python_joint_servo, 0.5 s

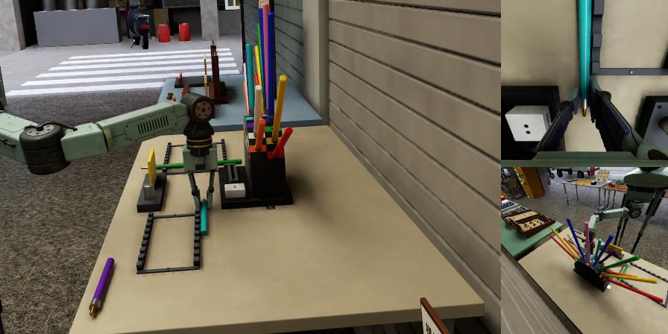R joints 56 86 -82 82 -95 98 117, 793 -154 820, 0 0 -100, -100 2 0, 16. Torso joints 619. Base. Camera 807 -1559 1351, 7 95 -30, 99 -9 -4
arm.servo_j([0.974, 1.508, -1.426, 1.434, -1.653, 1.706, 2.039])
arm.gripper.move(0.016)
torso.move(0.619)
base.move(0.000, 0.000, 0.000)

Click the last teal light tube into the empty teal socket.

arm.servo_j([0.926, 1.511, -1.427, 1.459, -1.645, 1.707, 2.092])
arm.gripper.move(0.000)
